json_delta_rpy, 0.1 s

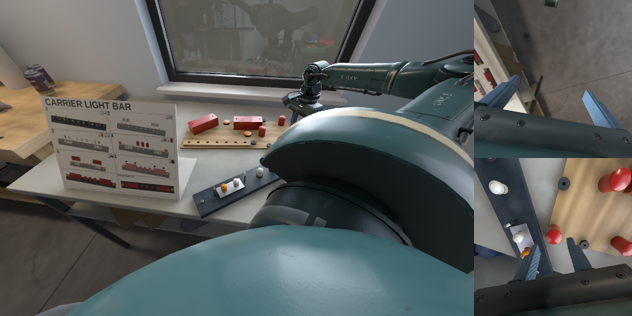R 216 -627 98, 0 1 -100, 92 -39 0, 47. L 482 231 285, 0 0 -100, 0 100 0, 110. Base. Head -52 46. Camera 80 -63 475, 43 -55 -72, -78 -62 0

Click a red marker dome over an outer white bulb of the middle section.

{"right": {"position": {"x": -0.2, "y": -0.1, "z": -1.4}}}
